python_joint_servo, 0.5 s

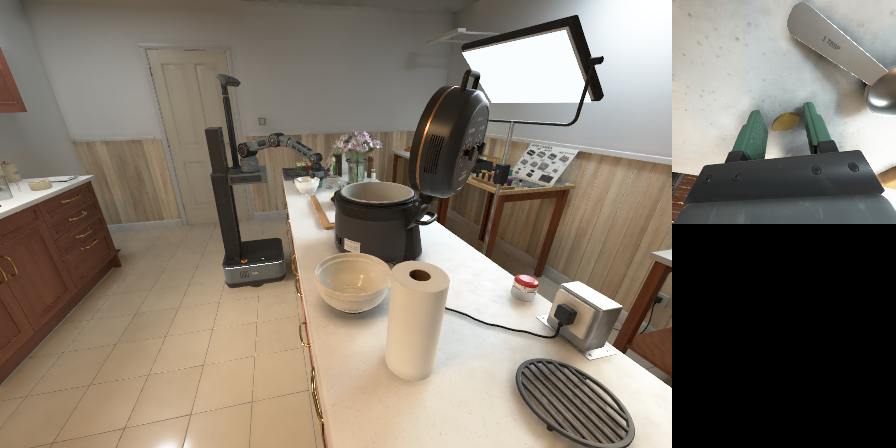R joints 42 67 47 0 65 -75, 521 -421 15, 0 0 -100, 53 -85 0, 46. Torso joints 568. Base. Camera 204 -2320 545, 21 89 -40, 97 -24 -1
arm.servo_j([0.739, 1.177, 0.820, 0.000, 1.142, -1.301])
arm.gripper.move(0.046)
torso.move(0.568)
base.move(0.000, 0.000, 0.000)

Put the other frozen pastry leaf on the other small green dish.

arm.servo_j([0.739, 1.182, 0.818, 0.000, 1.140, -1.291])
arm.gripper.move(0.029)
